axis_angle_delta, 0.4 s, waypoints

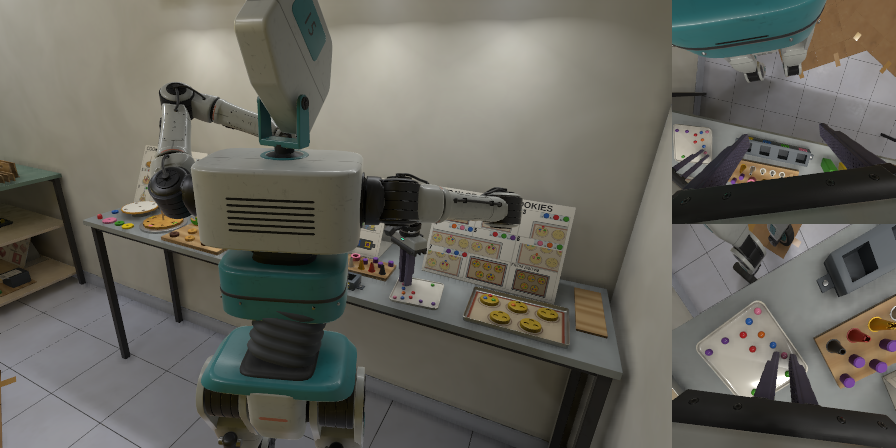R 421 -304 21, 0 0 -100, 85 53 0, 18. L 300 41 244, 0 0 -100, 0 100 0, 128. Base. Camera -758 -194 688, 92 9 -38, 10 -99 1

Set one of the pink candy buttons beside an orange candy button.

right position: 0.0 0.0 0.0; rotation: 0.37 -0.44 -0.82 0.1; gripper: 0.9
base: 0.0 0.0 0.0
